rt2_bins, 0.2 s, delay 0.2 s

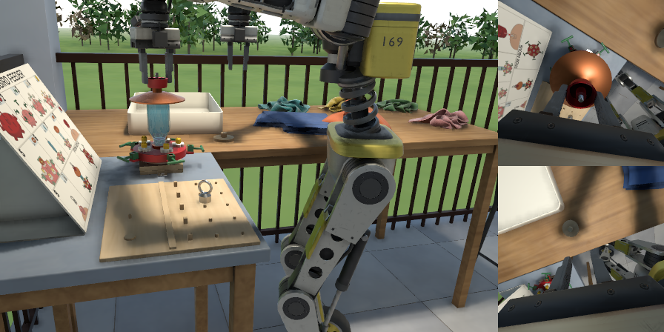R 323 -240 1049, 0 0 -100, -98 -21 0, 36. L 489 56 1037, 0 0 -100, -80 -59 0, 51. Base. Camera 157 1058 1163, 9 -94 -32, -99 -10 3

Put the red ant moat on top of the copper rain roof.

0 128 128 128 128 128 128 172 128 128 128 128 128 128 103 128 128 128
